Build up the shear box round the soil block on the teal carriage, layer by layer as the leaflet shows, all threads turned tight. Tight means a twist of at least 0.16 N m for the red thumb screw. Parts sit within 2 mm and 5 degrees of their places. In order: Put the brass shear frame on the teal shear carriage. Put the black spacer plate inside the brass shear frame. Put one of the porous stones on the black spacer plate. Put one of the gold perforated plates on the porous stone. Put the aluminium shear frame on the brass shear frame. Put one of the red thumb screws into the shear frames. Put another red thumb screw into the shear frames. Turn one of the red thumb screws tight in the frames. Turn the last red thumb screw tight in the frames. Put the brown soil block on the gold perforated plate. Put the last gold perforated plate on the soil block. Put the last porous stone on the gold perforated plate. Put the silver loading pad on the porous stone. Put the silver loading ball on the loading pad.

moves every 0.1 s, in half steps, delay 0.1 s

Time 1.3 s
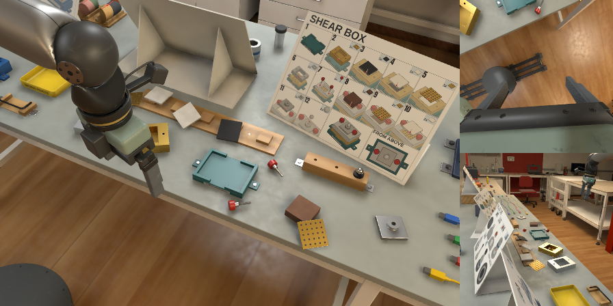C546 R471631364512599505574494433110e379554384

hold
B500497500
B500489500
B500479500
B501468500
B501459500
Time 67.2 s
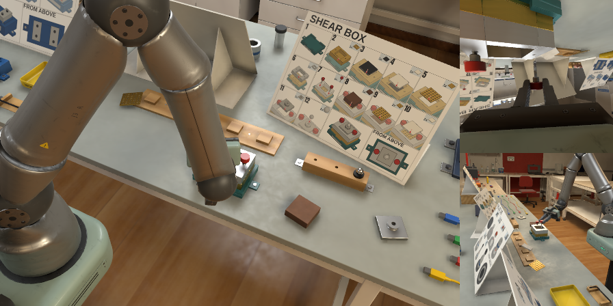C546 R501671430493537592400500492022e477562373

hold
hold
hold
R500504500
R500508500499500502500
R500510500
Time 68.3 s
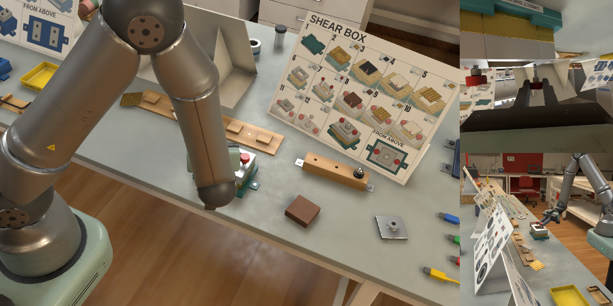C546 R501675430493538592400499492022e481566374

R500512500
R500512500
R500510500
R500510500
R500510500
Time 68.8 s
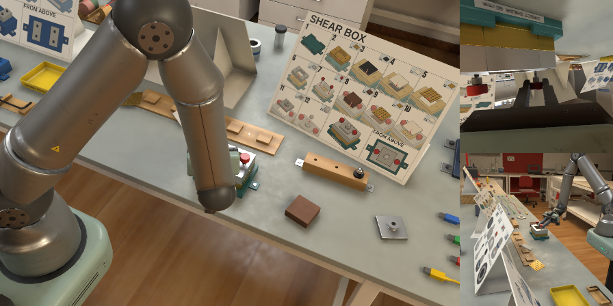C546 R501678430493538592400499492022e484569374

R500510500
hold
hold
R500500500
hold
hold
hold
R500500500500500500519
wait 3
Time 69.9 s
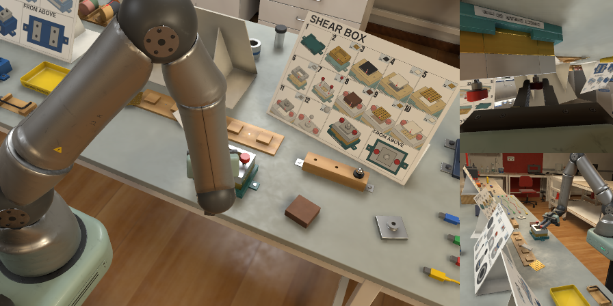C546 R501679430493537592400499492022e485569374

hold
hold
hold
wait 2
R501486491
R503466476
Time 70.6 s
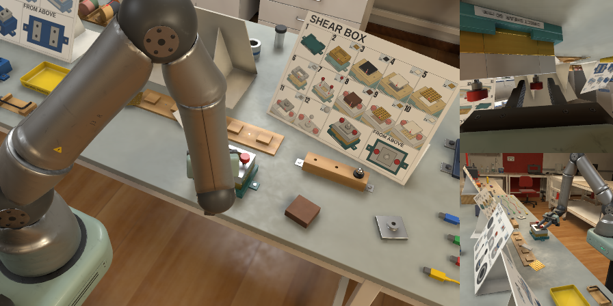C546 R501678429492538592400499492041e484568374

R509456475493500484500
R518456483487502461500
R524468492481502448500
R525482497475500442500
R528490501472498440500
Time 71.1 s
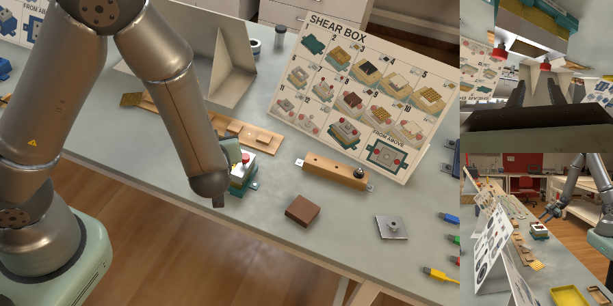C546 R505669425507548587405529491041e470558371

R528494501469498440500
R526496500464498444500
R523496498460496447500
R520496498456492449500
R520496498452490453500
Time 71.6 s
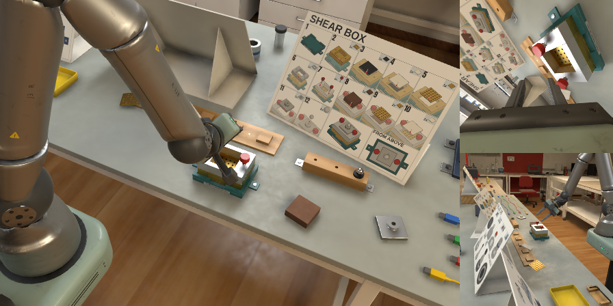C546 R512668425535563569434569470041e453551372

R518496497447488460500
R514498497444486465500
R507500497449484475500
R501502498459484486500
R501500498463484491500
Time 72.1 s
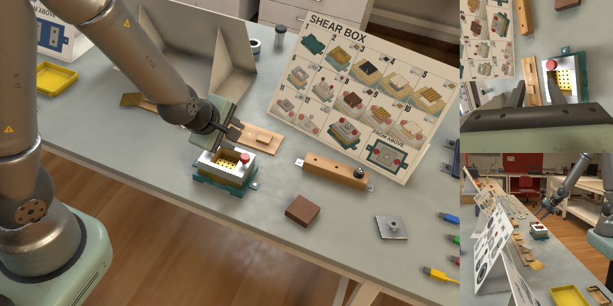C546 R516667424550576541463562430041e442548375

R496502500459482493500
R490504501453474499500
R485506505449464506500e491504525
R482508503451458514500
R474510507456454522500
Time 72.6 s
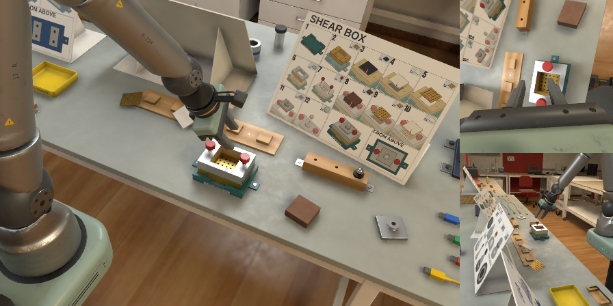C546 R513668425542589518486526404041e437548382

R471510508461452528500
R466512512471450531500
R464512513479450534500
R466516512484454533500
R475526510490464527500
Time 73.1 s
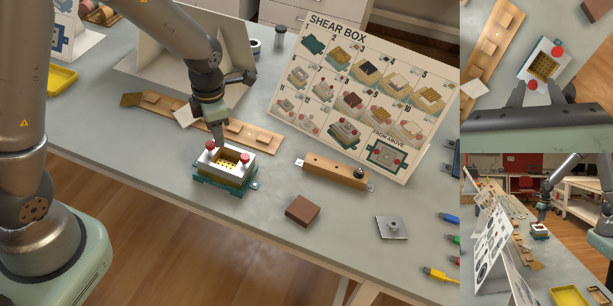C546 R503672428508600501534498406041e448552385

R484532507496476518500
R493530503499488509500
R498528499
R500524500
R500518500
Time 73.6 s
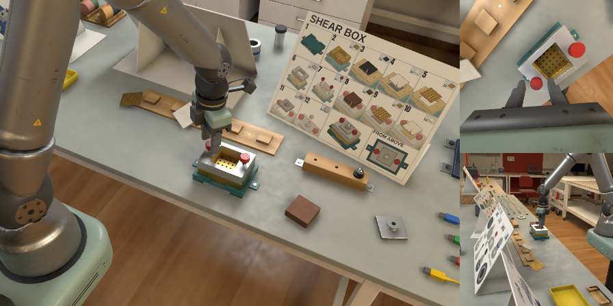C546 R501680428500600500545500411041e454555389

R500510500e509502496
hold
hold
hold
R500500500500502500460
R500500500500510500500e503500495
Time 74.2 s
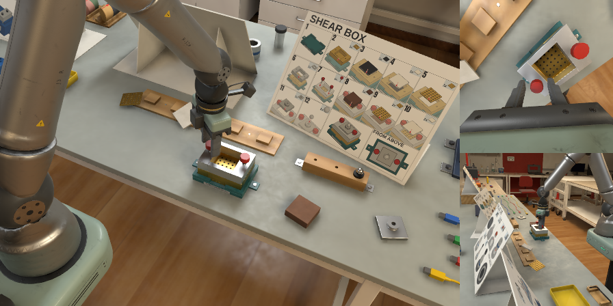C546 R501681428500600500545500410041e455556389

R500500500500544500500e502500497
R500500500500582500500
R500500500500598500500
R500500500500602500500
R500500500500604500500
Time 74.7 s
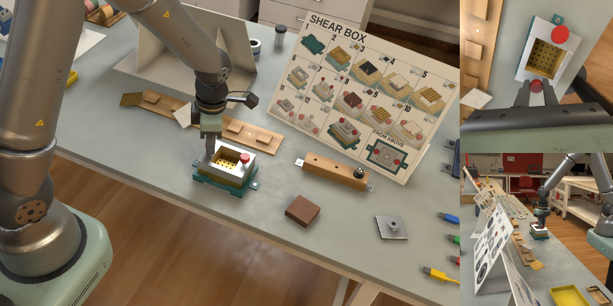C546 R501681428500600500493500400022e455556390

R502500501498604499500
R502500501498602499500
R502500501500602500500
R502500501500602500500e480502525
R501500503498602499500
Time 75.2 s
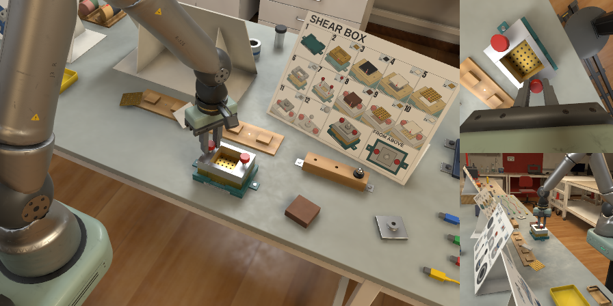C546 R501681428500600500412500453022e451556394

R501500503498602499500
R502500501500604500500
R502500501501604498500
R502500501501602498500
R502500501500602500500
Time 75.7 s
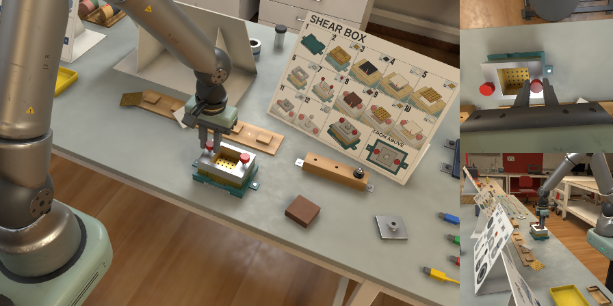C546 R501681428500600500413500549022e445557401

R502500501500604500500
R502500501500604500500e475512532
R502500501498602499500
R502498501498602499500
R502498501500602500500
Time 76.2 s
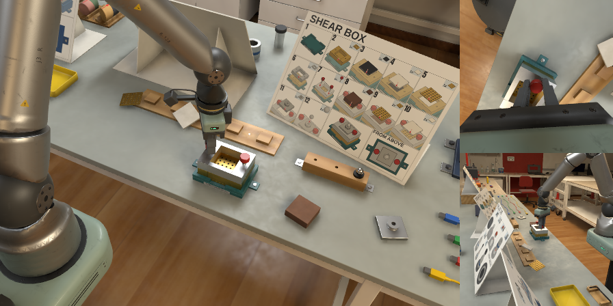C546 R501681428500600500494500600022e439560408

R502498501500604500500
R502498501498604499500
R502498501498602499500e470526540
R502498501500602500500
R502498501500602500500
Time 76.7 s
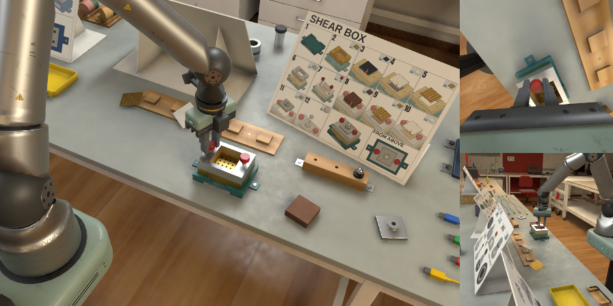C546 R501681428500600500581500559022e432565417

R502498501498604499500
R502498501498604499500e471536543
R500498500500602500500
R500498500500602500500
R500498500498602499500
